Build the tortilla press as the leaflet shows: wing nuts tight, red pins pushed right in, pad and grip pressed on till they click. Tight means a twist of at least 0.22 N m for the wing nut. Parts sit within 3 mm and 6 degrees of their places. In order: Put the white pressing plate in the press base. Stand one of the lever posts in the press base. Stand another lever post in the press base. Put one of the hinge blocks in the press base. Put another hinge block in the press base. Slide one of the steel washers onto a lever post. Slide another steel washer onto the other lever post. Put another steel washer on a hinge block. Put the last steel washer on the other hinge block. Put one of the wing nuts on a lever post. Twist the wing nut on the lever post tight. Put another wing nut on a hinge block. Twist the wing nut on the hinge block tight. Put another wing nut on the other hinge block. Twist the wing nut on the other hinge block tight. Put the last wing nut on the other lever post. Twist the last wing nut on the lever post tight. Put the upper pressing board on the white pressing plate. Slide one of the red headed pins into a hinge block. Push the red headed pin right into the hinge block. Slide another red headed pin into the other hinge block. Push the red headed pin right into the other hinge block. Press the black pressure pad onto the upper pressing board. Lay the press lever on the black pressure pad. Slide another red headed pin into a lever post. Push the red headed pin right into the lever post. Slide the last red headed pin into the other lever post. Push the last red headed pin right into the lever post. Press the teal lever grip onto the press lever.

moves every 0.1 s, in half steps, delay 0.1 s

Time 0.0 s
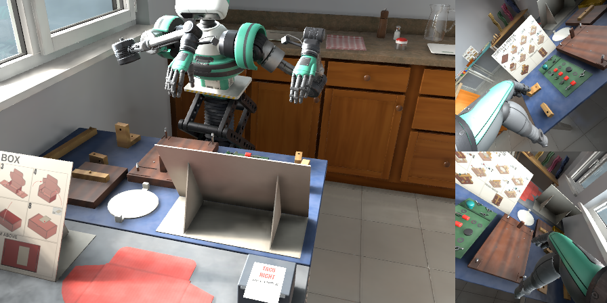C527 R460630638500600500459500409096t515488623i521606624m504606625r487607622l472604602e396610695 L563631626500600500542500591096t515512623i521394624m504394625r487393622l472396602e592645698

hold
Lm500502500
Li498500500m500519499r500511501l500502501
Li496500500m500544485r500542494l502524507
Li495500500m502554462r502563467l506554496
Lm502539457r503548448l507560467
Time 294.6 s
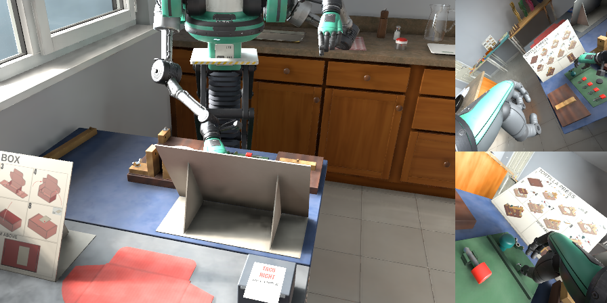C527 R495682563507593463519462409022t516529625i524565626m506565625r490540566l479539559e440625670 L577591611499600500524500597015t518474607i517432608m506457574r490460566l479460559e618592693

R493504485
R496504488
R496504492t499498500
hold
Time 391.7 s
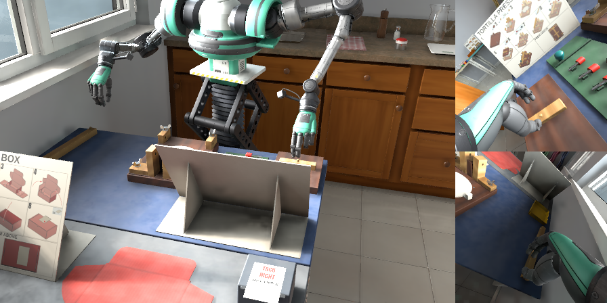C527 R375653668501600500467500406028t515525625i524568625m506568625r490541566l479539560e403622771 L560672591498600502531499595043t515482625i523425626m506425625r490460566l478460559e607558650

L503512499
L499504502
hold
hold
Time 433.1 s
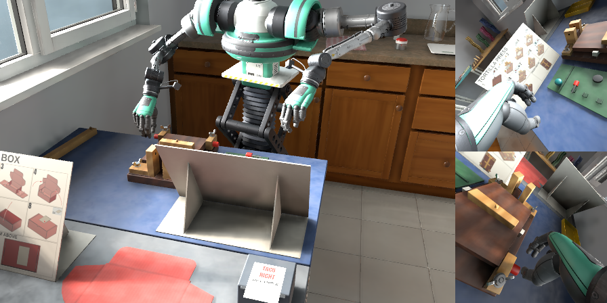C527 R427669633500600499471499404035t518522624i523572625m506572625r490540566l478539560e426621740 L550639575499600501570500572030t515476624i524431625m506431626r490460566l478461559e640565630

R595452457
R608474451t498500500e527546423
R613490450 Le500510500
R613500450
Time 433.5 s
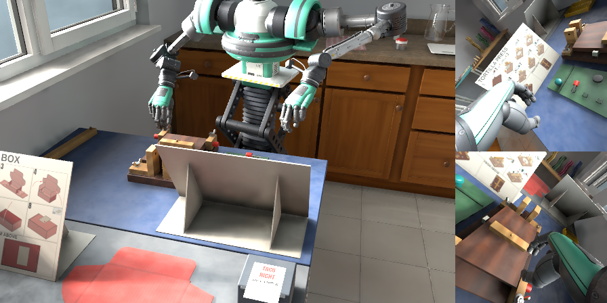C527 R448659623500600499471499404040t515519624i523574625m506575625r490540566l478539560e431631725 L550639575499600501570500572030t515476624i524431625m506431626r490460566l478461559e640566631

R614504451
R614504451
R613506450
R613514450501498498500
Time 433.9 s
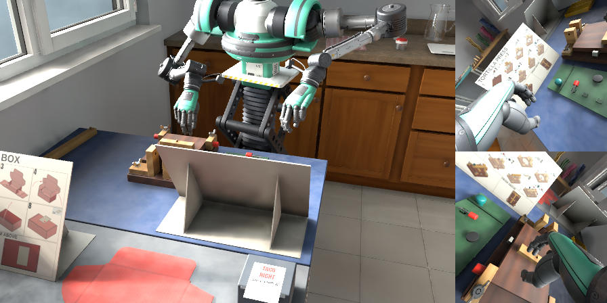C527 R473660613500600500471500404040t515519624i523574625m506575625r490540566l478539560e444639707 L550639575499600501570500572030t515476624i524431625m506431626r490460566l478461559e640566631

R610524451e564512431
R602540457e561508445
R589560463e557510463
R565570472
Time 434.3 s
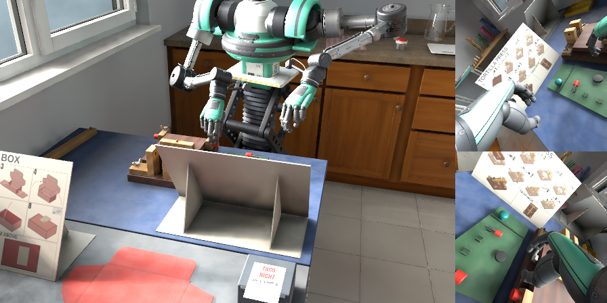C527 R495667603500600501472501404040t515519624i523574625m506575625r490540566l478539560e458641695 L550639575499600501570500572030t515476624i524431625m506431626r490460566l478461559e640566631

R535566485
R513550494
R504532499
R499516502
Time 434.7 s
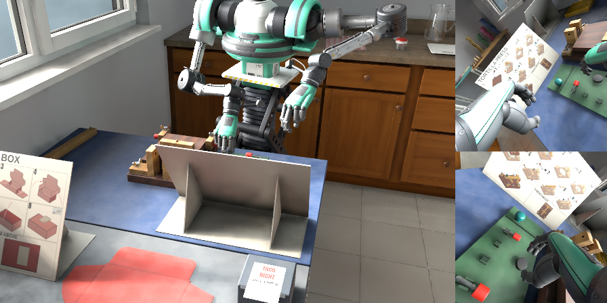C527 R503679600500600500472500404040t515519624i523574625m506575625r490540566l478539560e463643695 L550639575499600501570500572030t515476624i524431625m506431626r490460566l478461559e640566631

hold
hold
hold
hold
hold
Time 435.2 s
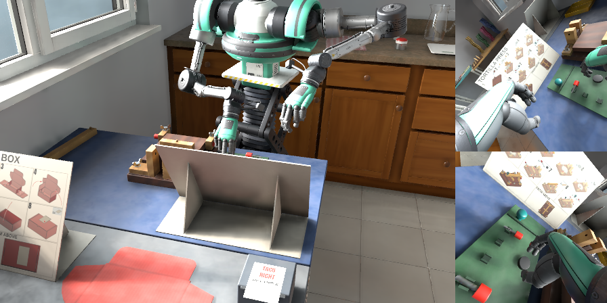C527 R503681600501600500472500404040t515519624i523574625m506575625r490540566l478539560e462643695 L550639575499600501570500572030t515476624i524431625m506431626r490460566l478461559e640566631

R498516499499500502500
R496532501
R497530501
R498518499
